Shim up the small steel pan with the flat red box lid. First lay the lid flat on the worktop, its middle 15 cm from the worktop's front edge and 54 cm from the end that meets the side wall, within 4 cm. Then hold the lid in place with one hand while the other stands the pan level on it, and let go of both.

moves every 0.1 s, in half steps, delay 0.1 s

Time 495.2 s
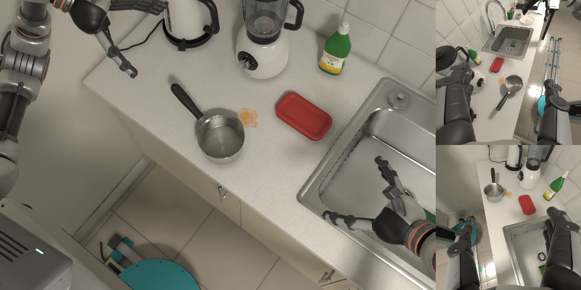C567 R560703308458562566579488561126t500425645i523574647m500574647r477574647e558718210 L455670384578559480465515408126t500576645i523426647m500426647r477426647e372709399

hold
B500496505
B500486517
B499473532
B498461547
B497452558
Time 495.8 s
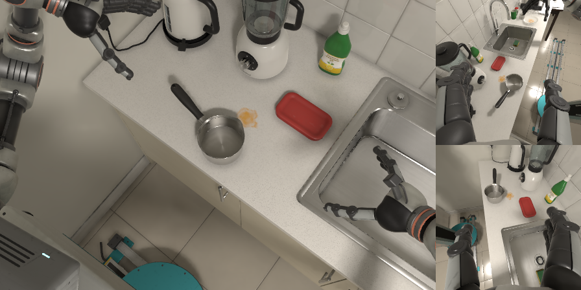C567 R562702314454562563574488566126t500425645i523574647m500574647r477574647e565718214 L452670383580558485471515405126t500576645i523426647m500426647r477426647e369709394

B494446565
B491444568
B489446567
B487451561
B487460551
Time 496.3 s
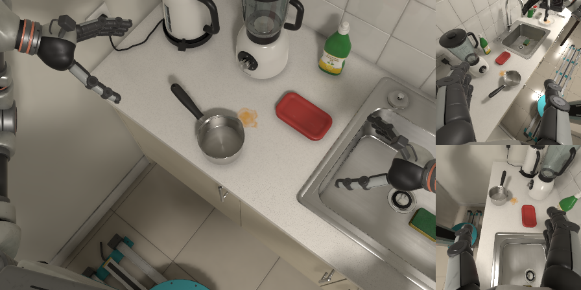C567 R565703330439562550555488582126t500425645i523574647m500574647r477574647e591718234 L441670369581559505495515401126t500576645i523426647m500426647r477426647e358709361

B489471538
B493483523
hold
hold
hold
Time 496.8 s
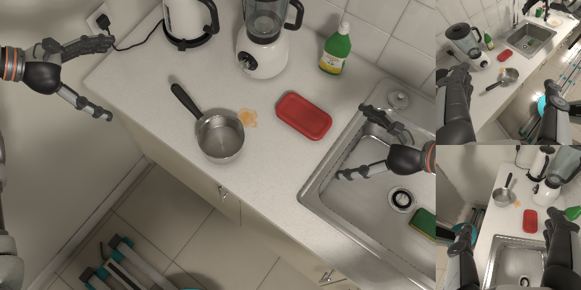C567 R563703335435562544547488587126t500425645i523574647m500574647r477574647e601718245 L437670361580559513505515401126t500576645i523426647m500426647r477426647e354709341

hold
hold
hold
hold
hold
